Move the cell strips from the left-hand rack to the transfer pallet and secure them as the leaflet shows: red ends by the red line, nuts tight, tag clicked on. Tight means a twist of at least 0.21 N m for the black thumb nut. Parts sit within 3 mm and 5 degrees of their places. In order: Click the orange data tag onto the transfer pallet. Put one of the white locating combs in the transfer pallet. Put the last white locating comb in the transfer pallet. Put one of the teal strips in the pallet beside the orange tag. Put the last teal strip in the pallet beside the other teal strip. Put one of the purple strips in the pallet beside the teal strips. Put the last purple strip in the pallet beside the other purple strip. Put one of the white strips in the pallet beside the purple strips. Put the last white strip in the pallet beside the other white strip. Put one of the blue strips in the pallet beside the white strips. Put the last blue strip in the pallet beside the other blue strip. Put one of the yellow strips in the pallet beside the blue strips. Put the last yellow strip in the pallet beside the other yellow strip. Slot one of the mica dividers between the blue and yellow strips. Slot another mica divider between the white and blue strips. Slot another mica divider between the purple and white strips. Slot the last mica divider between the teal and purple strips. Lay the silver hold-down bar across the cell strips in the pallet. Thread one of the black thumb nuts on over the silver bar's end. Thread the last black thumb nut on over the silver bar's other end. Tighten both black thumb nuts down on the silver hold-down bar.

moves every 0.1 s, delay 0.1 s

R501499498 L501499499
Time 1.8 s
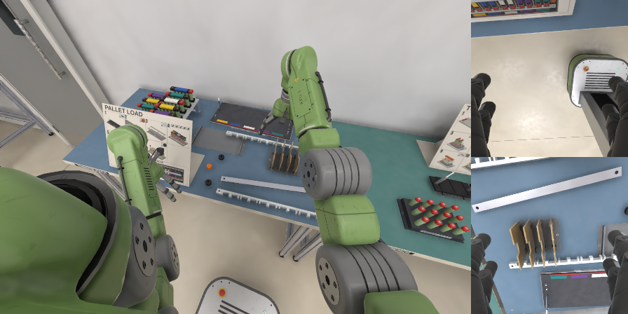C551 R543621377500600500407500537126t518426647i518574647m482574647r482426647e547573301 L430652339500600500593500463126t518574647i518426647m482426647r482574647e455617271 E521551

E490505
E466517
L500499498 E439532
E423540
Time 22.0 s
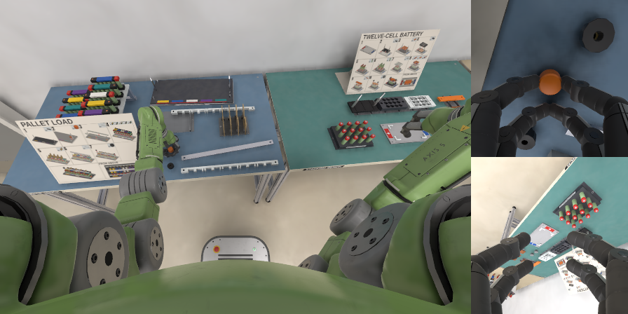C562 R631607325536587535430500571040t518472647i518528647m482528647r482472647e567605264 L423698366500600500587500549019t518518646i518483646m482496645r482505645e440619293 E500562

hold
hold
L500488499
L500476499
L500469499
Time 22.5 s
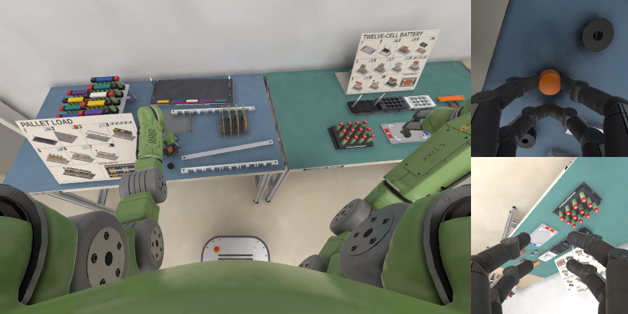C562 R631607325536587535430500571040t518472647i518528647m482528647r482472647e567605264 L423696366500600500587500549018t518517646i518483646m482496645r482505645e440619292 E500562

L500467499
L500471499
L500479499
L499489499
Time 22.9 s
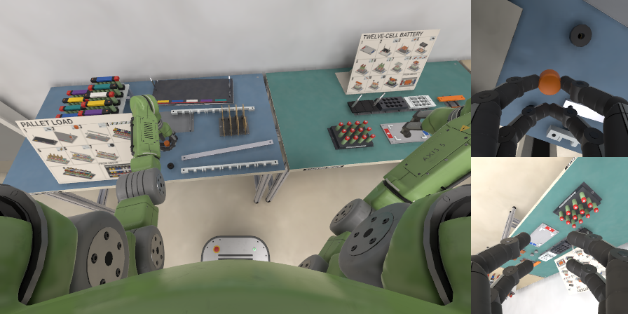C562 R631607325536587535430500571040t518472647i518528647m482528647r482472647e567605264 L423683367500600501587500549018t518517646i518483646m482496645r482505645e440616291 E500562

hold
hold
hold
hold
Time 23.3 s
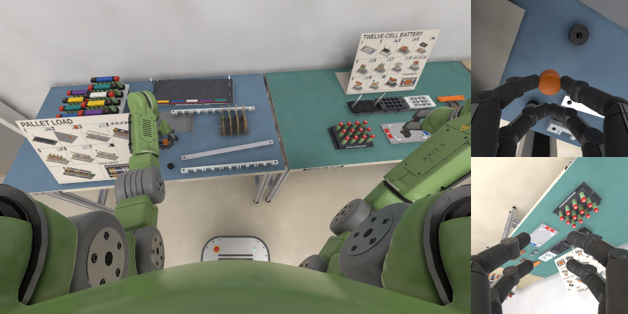C562 R631607325536587535430500571040t518472647i518528647m482528647r482472647e567605264 L423681366500600500587500549018t518517646i518483646m482496645r482505645e440615291 E500562

B504503496
B511509490
B519515483
B527520476
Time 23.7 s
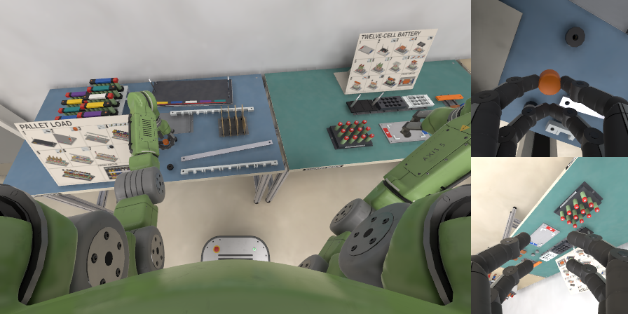C562 R630607326536586535430500571040t518472647i518528647m482528647r482472647e566605266 L422680367500600500587500549018t518517646i518483646m482496645r482505645e439615293 E500562

B534525470
B540530464
B546533459
B550535456
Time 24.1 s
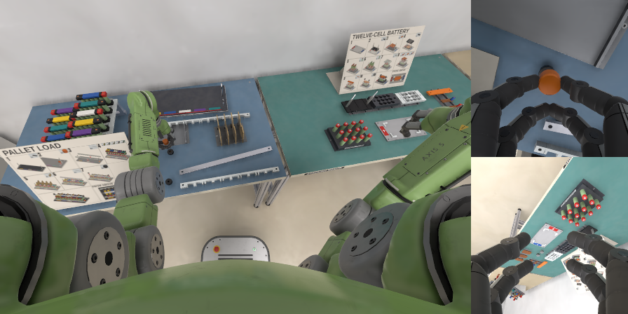C562 R630607326536586535430500571040t518472647i518528647m482528647r482472647e565605267 L422680367500600500587500549018t518517646i518483646m482496645r482505645e439615296 E500562

L501500500 B553537453
B554539451
B555540451
B554539452
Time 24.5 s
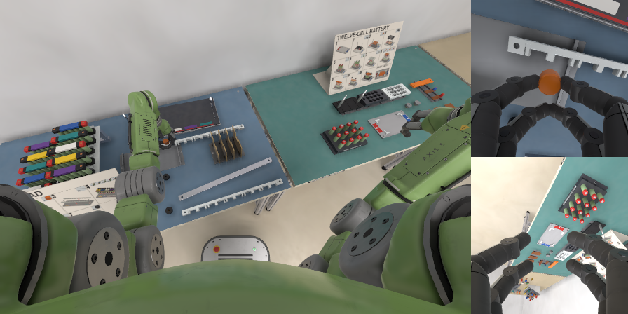C562 R631607326536587535430500571040t518472647i518528647m482528647r482472647e567605265 L423681367500600500587500549018t518517646i518483646m482496645r482505645e440615292 E500562

B553537453
B549535456
B545533460
B539529465
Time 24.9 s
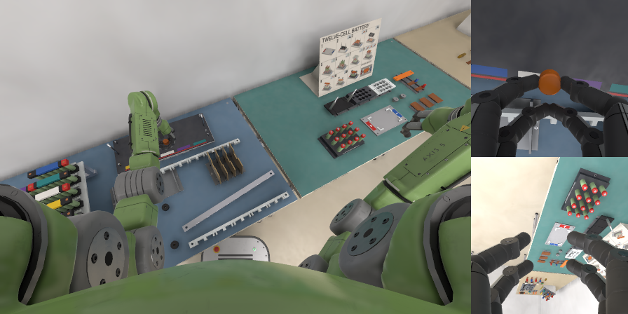C562 R631607325536586535430500571040t518472647i518528647m482528647r482472647e568605264 L423681366500600500587500549018t518517646i518483646m482496645r482505645e441615291 E500562

B533524470
B526519477
B518514483
B510508490
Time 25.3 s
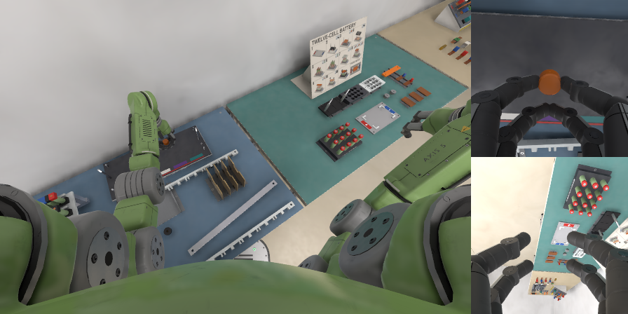C562 R631607324536586535430500571040t518472647i518528647m482528647r482472647e567605264 L423681366500600500587500549018t518517646i518483646m482496645r482505645e441615291 E500562

hold
hold
hold
hold
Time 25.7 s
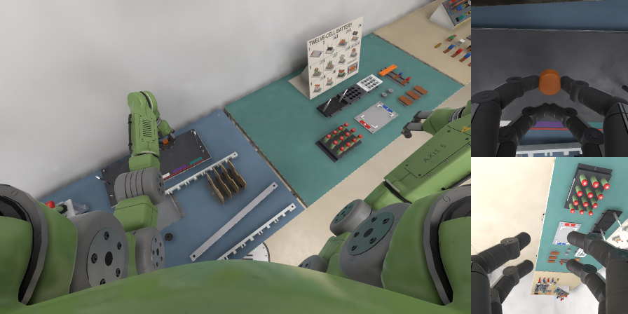C562 R631607325536586535430500571040t518472647i518528647m482528647r482472647e567605263 L423681366500600500587500549018t518517646i518483646m482496645r482505645e441615290 E500562

hold
hold
hold
hold
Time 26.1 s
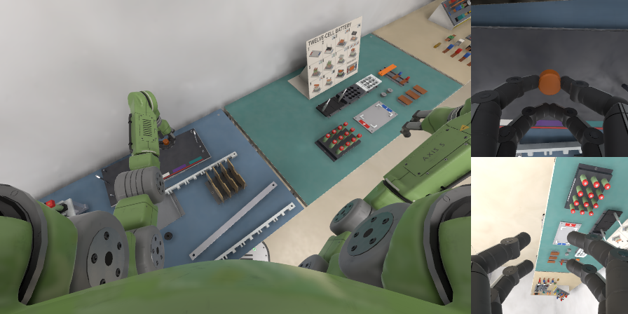C562 R631607325536587535430500571040t518472647i518528647m482528647r482472647e567605264 L423681367500600500587500549018t518517646i518483646m482496645r482505645e440615291 E500562

hold
hold
L510492500500494500500
L521484502500488500500
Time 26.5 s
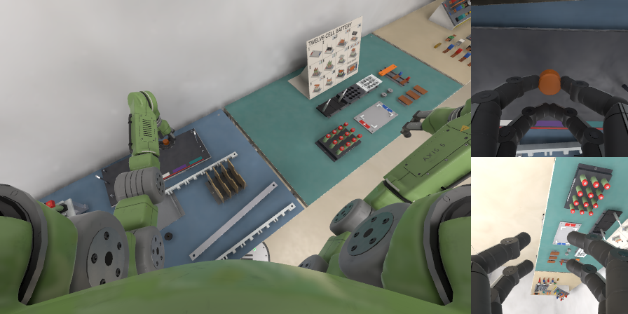C562 R631607325536586535430500571040t518472647i518528647m482528647r482472647e567605264 L423681366500600500587500549018t518517646i518483646m482496645r482505645e440615291 E500562

L532478504500482500500
L540477504500477500500
L546478504500473500500
L549482505500472500500
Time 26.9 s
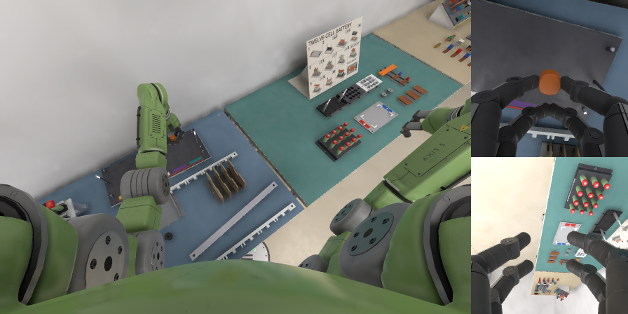C562 R631607325536587535430500571040t518472647i518528647m482528647r482472647e567605264 L436672368500600500571500570018t518517646i518483646m482496645r482505645e445613291 E500562

L547489505500473499500
L541496504500476499500
L532500503500481499500
L522500502500486499500
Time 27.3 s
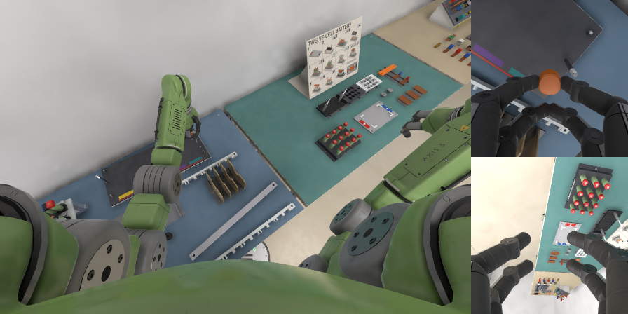C562 R631607325536587535430500571040t518472647i518528647m482528647r482472647e567605264 L456668370499600500538500592018t518517646i518483646m482496645r482505645e452613293 E500562

L511500501500493499500
hold
hold
hold
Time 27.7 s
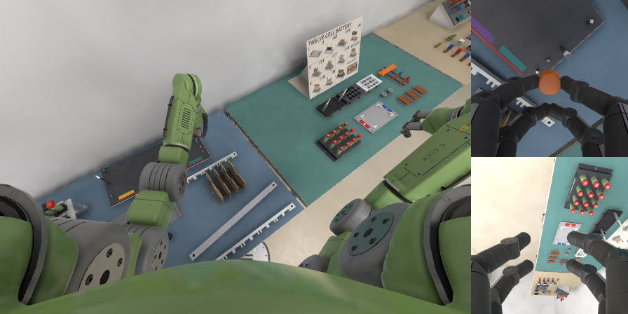C562 R631607325536587535430500571040t518472647i518528647m482528647r482472647e567605264 L462668371500600500526500597018t518517646i518483646m482496645r482505645e455613294 E500562

hold
L499514499
L499529498
L498539498
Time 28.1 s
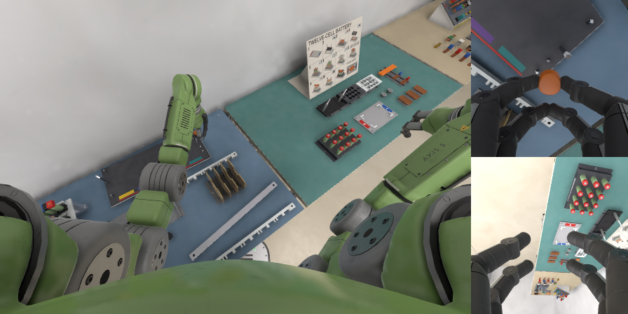C562 R631607325536587535430500571040t518472647i518528647m482528647r482472647e567605264 L462670371500600500526500596018t518517646i518483646m482496645r482505645e455614295 E500562

L498541499
L499536499
L499526499501500499500
L499513498
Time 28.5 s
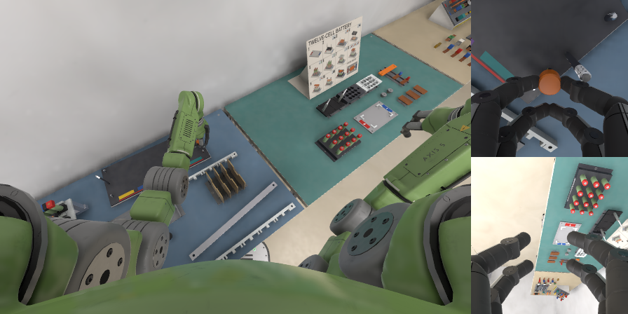C562 R631607325536587535430500571040t518472647i518528647m482528647r482472647e567605264 L462687371500600499526501596018t518517646i518483646m482496645r482505645e454620294 E500562

L499503498
hold
hold
hold
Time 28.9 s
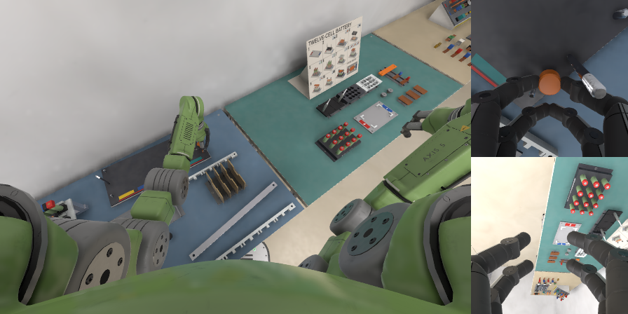C562 R631607325536587535430500571040t518472647i518528647m482528647r482472647e567605264 L462690371501600500526500596018t518517646i518483646m482496645r482505645e454621294 E500562

L500502499501500501500
L500504499
L500505498501500500500
L500505498
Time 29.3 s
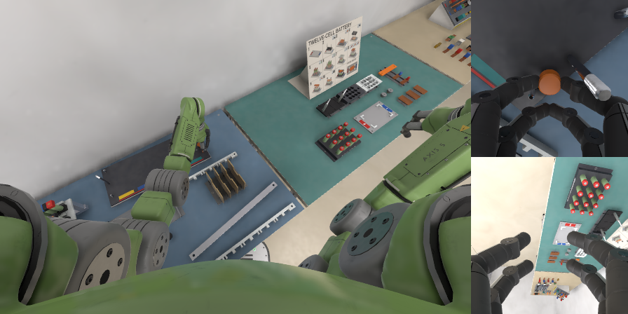C562 R631607325536587535430500571040t518472647i518528647m482528647r482472647e567605264 L462692371500600501526499596018t518517646i518483646m482496645r482505645e454621294 E500562

L499505498
L499505499
L499505499
L499503499
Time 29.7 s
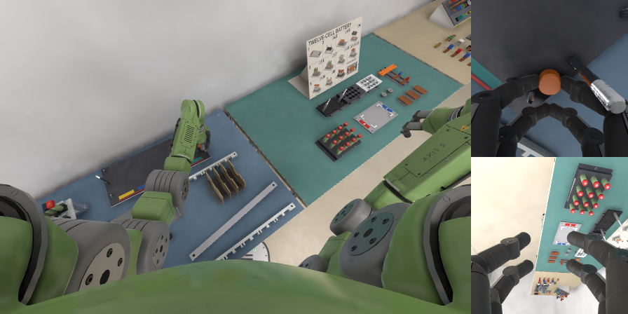C562 R631607325536587535430500571040t518472647i518528647m482528647r482472647e567605264 L462694371500600501526499596018t518517646i518483646m482496645r482505645e454622293 E500562

hold
hold
hold
Lt501474487i499536480m500534476r500467477
Lt500489496i500517494m500516492r500485493
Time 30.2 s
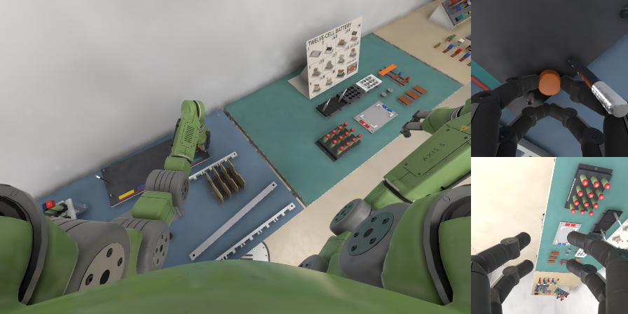C562 R631607325536587535430500571040t518472647i518528647m482528647r482472647e567605265 L462694371500600502526498596018t518517645i518483646m482496645r482505645e454622294 E500562

L500501498500500500500t500501500i500500501m500500501r500500501
Li500499500m500499500r500501500
Lt500501500i500499500m500499499r500501499
L499501499t500501500i500499500m500499499r500501499
